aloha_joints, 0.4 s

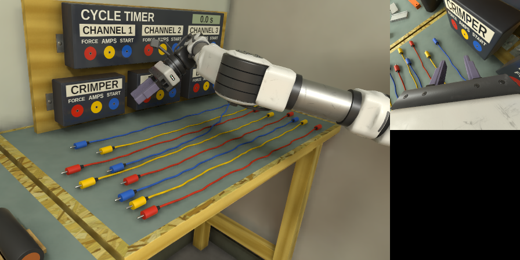R joints -19 99 92 82 130 100 -99, 912 -103 108, 57 51 -64, 66 -75 -1, 42. Torso joints 627. Base. Camera 474 673 378, 29 -88 -38, -93 -35 9
[-0.339, 1.732, 1.612, 1.431, 2.261, 1.751, -1.736, 0.38, 0.627, 0.000, 0.000, 0.000]

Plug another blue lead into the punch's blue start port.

[-0.370, 1.713, 1.645, 1.221, 2.271, 1.761, -1.742, 0.38, 0.627, 0.000, 0.000, 0.000]
